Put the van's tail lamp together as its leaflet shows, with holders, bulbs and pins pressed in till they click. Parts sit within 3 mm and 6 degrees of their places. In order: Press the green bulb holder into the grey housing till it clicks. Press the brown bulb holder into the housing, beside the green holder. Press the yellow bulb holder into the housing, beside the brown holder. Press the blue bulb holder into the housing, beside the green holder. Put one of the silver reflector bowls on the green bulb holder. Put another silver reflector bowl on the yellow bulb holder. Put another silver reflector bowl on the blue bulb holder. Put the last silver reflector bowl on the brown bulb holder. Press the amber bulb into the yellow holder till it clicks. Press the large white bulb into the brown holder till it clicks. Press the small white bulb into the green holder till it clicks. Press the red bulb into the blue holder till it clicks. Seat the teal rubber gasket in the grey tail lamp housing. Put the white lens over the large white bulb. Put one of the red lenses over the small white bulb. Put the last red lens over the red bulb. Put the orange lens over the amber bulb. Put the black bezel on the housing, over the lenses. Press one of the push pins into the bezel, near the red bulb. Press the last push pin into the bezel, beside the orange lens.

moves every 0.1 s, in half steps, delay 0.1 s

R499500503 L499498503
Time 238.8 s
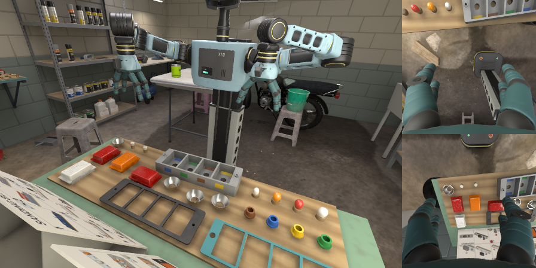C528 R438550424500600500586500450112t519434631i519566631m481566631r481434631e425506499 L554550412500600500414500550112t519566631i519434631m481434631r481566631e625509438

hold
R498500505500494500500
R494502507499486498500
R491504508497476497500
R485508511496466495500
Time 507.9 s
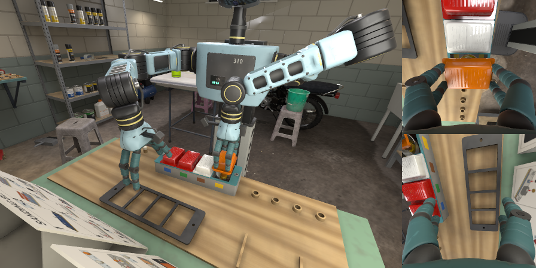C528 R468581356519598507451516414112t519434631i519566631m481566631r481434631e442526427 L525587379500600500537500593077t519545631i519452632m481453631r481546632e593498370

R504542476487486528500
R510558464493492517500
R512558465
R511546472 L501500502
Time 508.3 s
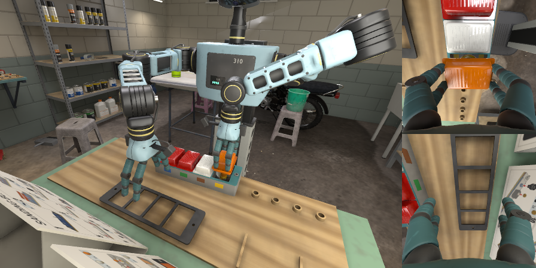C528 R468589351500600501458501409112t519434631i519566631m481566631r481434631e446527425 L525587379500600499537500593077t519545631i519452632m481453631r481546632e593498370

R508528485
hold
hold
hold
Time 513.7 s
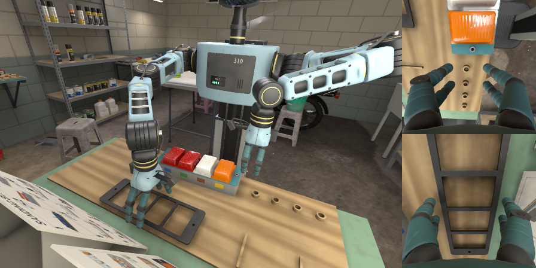C528 R469608348500600500458500409112t519434631i519566631m481566631r481434631e455536421 L546585367499600500538501593049t519530631i519466632m481467631r481533632e617506374

Rm500495500r500505500 L622490440t500496500i500506500m500505500r500494500e600562561
Rt500504500i500496500m500496500r500505500 L614492446i500503499m500503499r500497499e582554561
R498500505t500502500i500499500m500499500r500501500 L602498454t500494499i500507498m500508498r500491498
Rt500503501i500494502m500494502r500506502 L573508467t500499500i500502500m500502500r500498500
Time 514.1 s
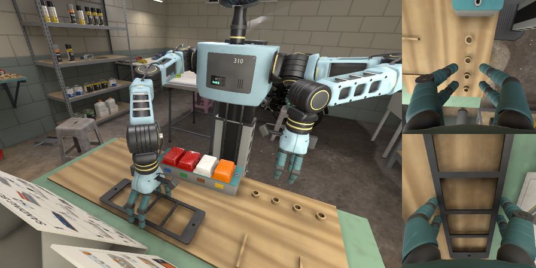C528 R470609348500600500458500409105t519440631i519561631m481561631r481440631e456537421 L566583357498600500538501593035t519525631i519474631m481473631r481527631e636516384

Rt500506502i500488503m500488503r500511503 L544516481t500501500
Rt500508502i500485503m500485503r500515503 L520514491m500499501
Li500499500r500501500
hold
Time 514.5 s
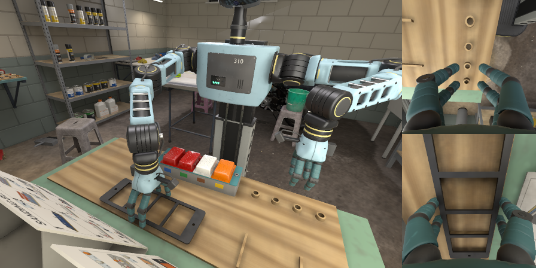C528 R470609348500600500458500409102t519441632i519559632m481559632r481441632e456537421 L574585353499600500538500593033t519525631i519475631m481475631r481525631e641520389

hold
R499476503
R499450503
R499412503
R504390509 L500498504
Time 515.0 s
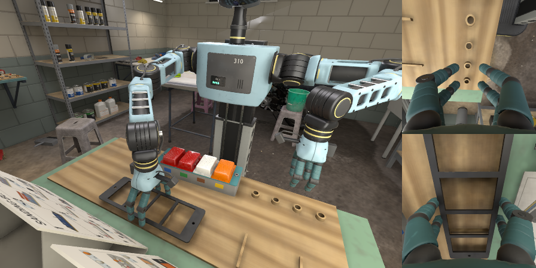C528 R469608348500600500458500409102t519441632i519559632m481559632r481441632e455536422 L574586353500600500538500593034t519525631i519475631m481475631r481525631e641520389

R521390530
R544406555
R565442580502498499500
R577472596502496499500
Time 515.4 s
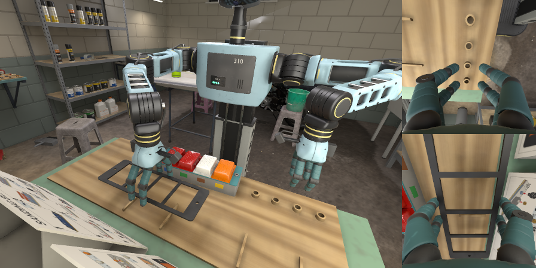C528 R472590351500600499458499409102t519441632i519559632m481559632r481441632e448527424 L574586353500600500538500593034t519525631i519475631m481475631r481525631e641520389

R584492606502496499500
R587500609502496499500
R590502610502496499500
R589504608503496496500
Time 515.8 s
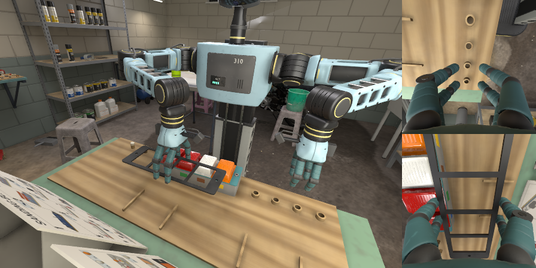C528 R486586367499600499460499408102t519441632i519559632m481559632r481441632e440525429 L574586353500600500538500593034t519525631i519475631m481475631r481525631e641520389

R581508601503496496500
R570516586504496498500
R546526560
R524530533
